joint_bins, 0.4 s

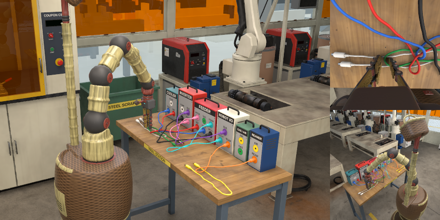R joints -34 14 32 92 -1 40 32, 497 313 25, 2 0 -100, 5 -100 0, 26. Torso joints 173. Base. Camera -619 -1742 958, 49 81 -34, 86 -51 1

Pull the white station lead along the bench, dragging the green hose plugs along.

128 128 128 128 129 128 126 0 128 128 128 128
